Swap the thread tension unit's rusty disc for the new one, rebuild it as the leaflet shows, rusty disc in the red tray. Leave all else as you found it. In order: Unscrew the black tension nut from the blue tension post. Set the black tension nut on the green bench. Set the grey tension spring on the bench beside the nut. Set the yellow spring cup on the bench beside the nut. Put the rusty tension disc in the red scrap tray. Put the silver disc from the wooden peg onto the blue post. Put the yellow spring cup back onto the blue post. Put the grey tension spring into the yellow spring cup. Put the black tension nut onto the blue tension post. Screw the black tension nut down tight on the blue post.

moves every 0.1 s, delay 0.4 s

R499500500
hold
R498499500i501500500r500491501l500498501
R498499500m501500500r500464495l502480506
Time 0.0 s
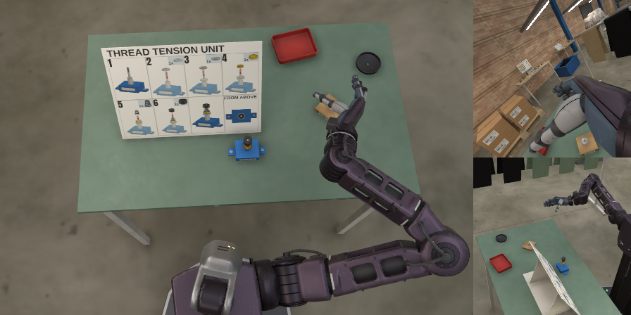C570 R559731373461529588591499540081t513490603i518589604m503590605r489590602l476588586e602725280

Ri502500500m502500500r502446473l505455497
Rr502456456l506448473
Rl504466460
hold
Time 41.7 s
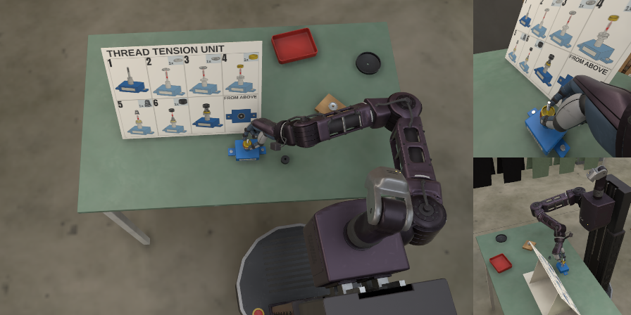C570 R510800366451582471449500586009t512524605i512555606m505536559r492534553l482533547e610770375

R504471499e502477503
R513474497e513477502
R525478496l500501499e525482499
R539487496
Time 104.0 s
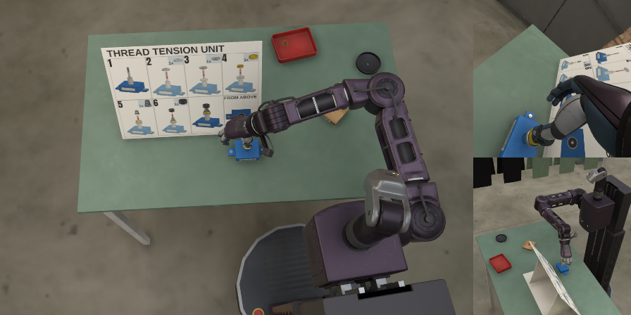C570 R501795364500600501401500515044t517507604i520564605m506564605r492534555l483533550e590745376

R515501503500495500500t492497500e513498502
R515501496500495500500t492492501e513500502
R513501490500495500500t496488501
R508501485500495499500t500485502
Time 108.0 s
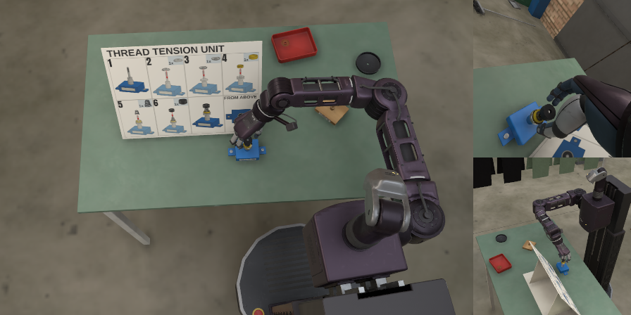C570 R509796366500600500412500452037t512514605i520564605m506564605r492534555l483533550e594755377

Rt500505500i500496500m500495500
Rt500505500i500496500m500495500
Rt500505500i500496500m500495500
Rt500501500i500496500m500495500
Ri500496500m500499500
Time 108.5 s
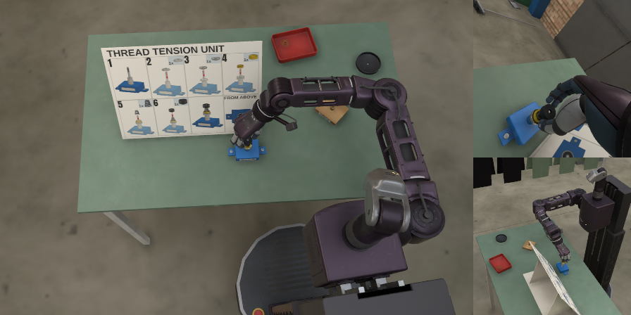C570 R509796366500600500412500452027t512519605i520559605m506559605r492534555l483533550e594755377

Ri500495500
Ri500495500
Rt501510498i500498499m499495498
Rt501516496i499495498m499492497r500500497l500500498
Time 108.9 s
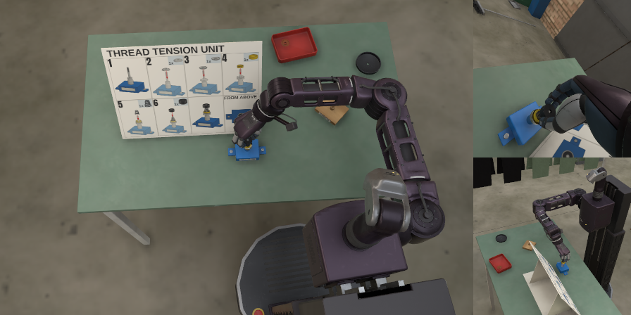C570 R509796366500600500412500452020t512521605i520553605m506554606r492534555l483533550e594755377

R500500500500502500500t502518495m499491497
R500500499500513500500i499493498
R499500499501526500500t501516495m500491497r500500498l500500498e512483501
R499499500501538500500t502516495r500500498
R499499500500544501500r500500498l501500498e505479499
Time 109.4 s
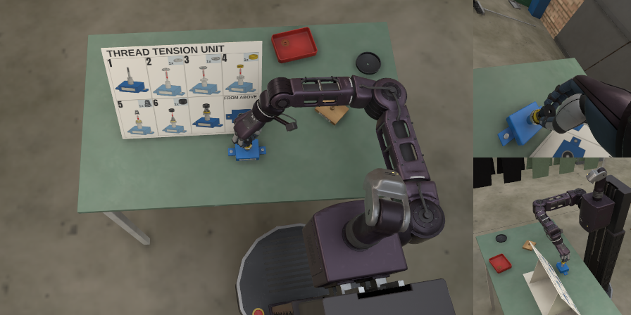C570 R509796366500600500412500453017t513523605i520552605m505553605r492534553l482533548e595755377

R499500500500549501500t506517495i498492497m500490496r500500498l501501498
R499499500500551501500t507519494i497492497m500489495r500500498
R499499500500547501500t509520493i497491496m499487494r500500498l500500498
R499499500500539501500t511521493i497490496r500500498l500500498e479492496
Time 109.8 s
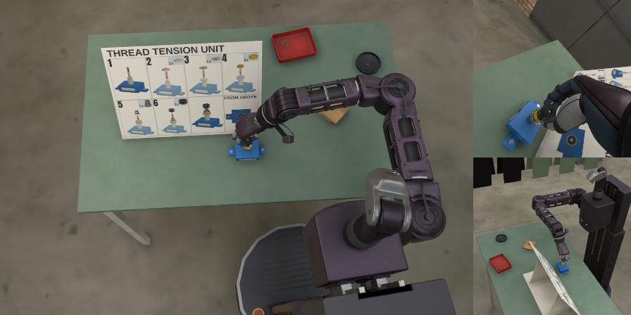C570 R510796366501600501400501491016t509524604i521552605m505554606r492534551l482533547e598749377

R499499499500525501500t513521493r499501498
R500498499501511500500t514521493l500501499
R500499499500503500500
Rt515521493m500489495r500501499
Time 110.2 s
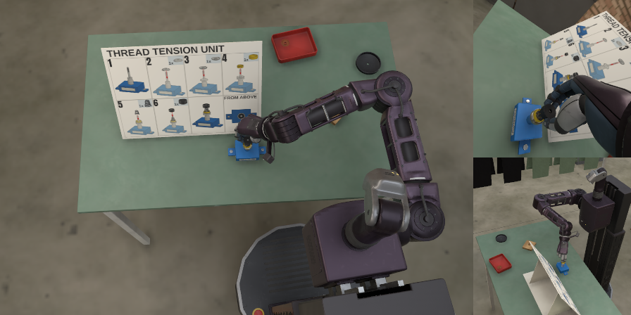C570 R509796366500600500415500553015t506525604i520551605m505553605r492534549l483534544e594744376

hold
Rt510513497i498494498m500493497
Rt502502500i500499500m500499500r500499500
Rt500498500i500502500m499502500
Rt500496500i500504500m499504500
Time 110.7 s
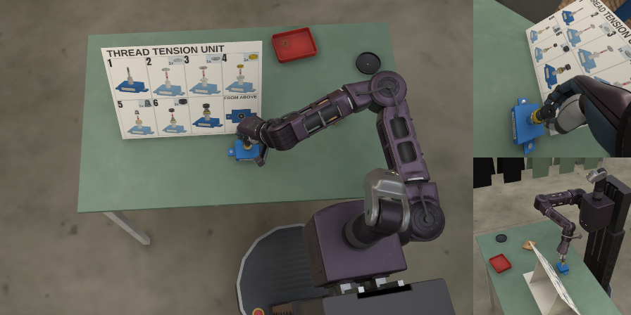C570 R509796366500600501425499566015t506525604i520551605m505553605r492535547l482534543e590743376

Rt502492500i500508500m499508500r500500501l500499501
Rt506491500i500511500m500508500r500500502l500498502
Rt506495500i500507500r500499505l500499504
Rm501503499r500499504
Rt503501501m501501500l500500502
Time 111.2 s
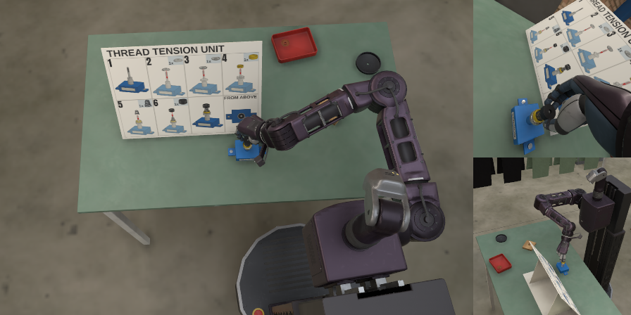C570 R509796366500600501425499566021t505521604i520554605m504556605r492534547l482534543e590743376

Rr500500502l500500501
R500498499l500500501e500494499
R499494499r500500502l500500501e499489498
R500488498r500500502l500500501e501482497
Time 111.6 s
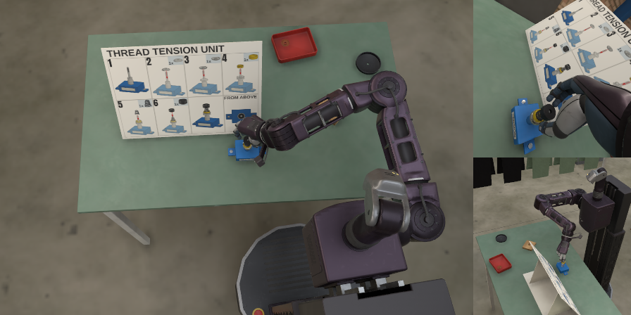C570 R509796366500600501425500566035t511515604i520563605m504563605r492533551l482533546e590743376

R502480497501500501500l501500501e503476495
R505472495502500503500t500491500i500509501m500509500l501500501e508475495
R511465491505500506500t500482500i500518501m500518500l500500501e516472494
R517460488507500509500l500500501e523465491
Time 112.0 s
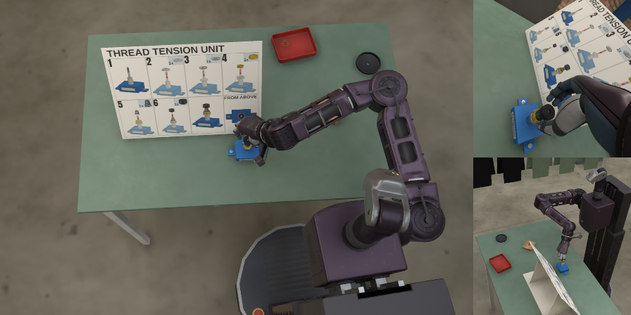C570 R509794366500600500425500566034t512516605i520563605m505563605r492533554l482533548e590739375

R521460484508500511500i499510499l500500501e527467490
R519465484507500511500e525469488
R514475488506500509500e519475488
R508485493504500505500e511485492
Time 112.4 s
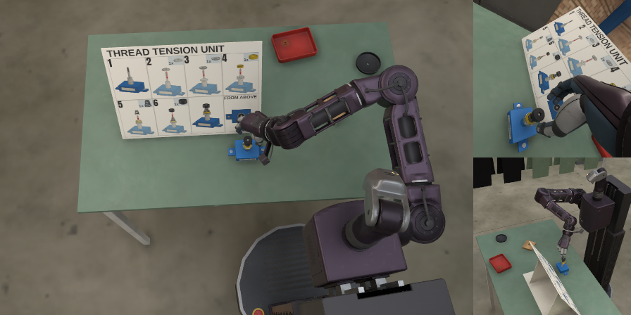C570 R511784364495600504425494566050t512509605i520571606m505571606r492533555l482533549e594730373

Re505494497
hold
R499500500
hold
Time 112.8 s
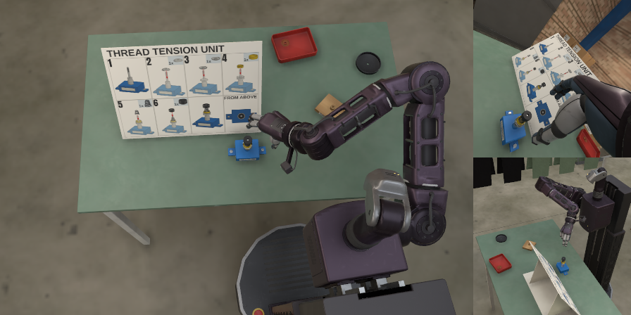C570 R519769359479597515428475564070t512498605i520581605m505581606r492533555l482533550e604716368

hold
hold
hold
hold
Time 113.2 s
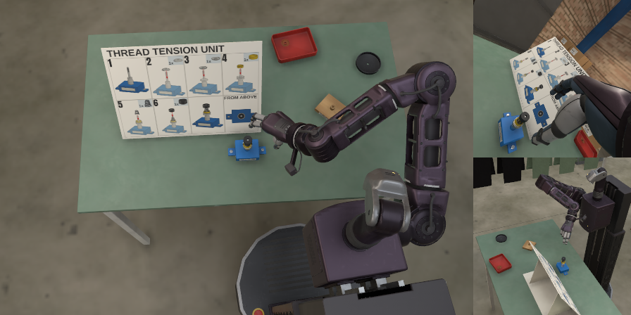C570 R520768358479596516428474564070t512498605i520581605m505581606r492533555l482533550e605716368

hold
hold
hold
hold
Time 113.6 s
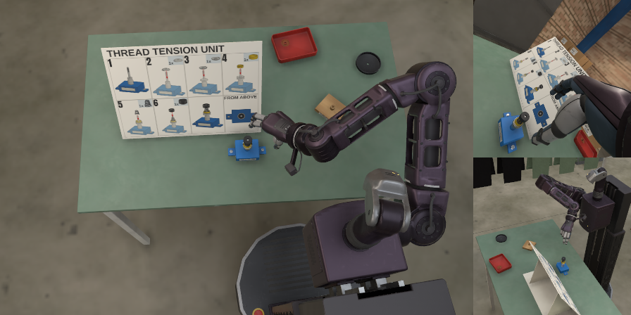C570 R520768358479596516428474564070t512498605i520581605m505581606r492533555l482533550e605716368

hold
hold
hold
hold
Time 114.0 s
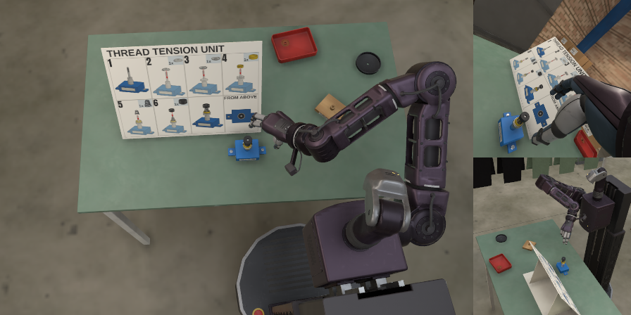C570 R520768358479597516428474564070t512498605i520581605m505581606r492533555l482533550e605716368

done
